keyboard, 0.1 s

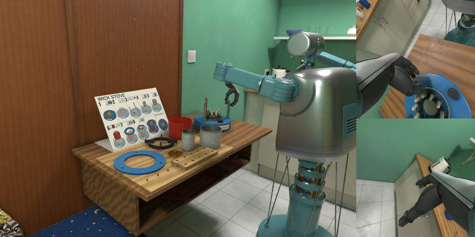R 888 254 1854, 0 100 0, -13 0 99, 96, tips 15 -12 123, 21 106 124, 4 106 125. L 335 368 1588, -34 93 -17, -83 -38 -40, 33, tips 15 -22 124, 21 -70 125, 4 -70 125. Base. Camera 538, 0 29 96, 100 -2 0

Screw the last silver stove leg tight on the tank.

L> w1 q12 x1
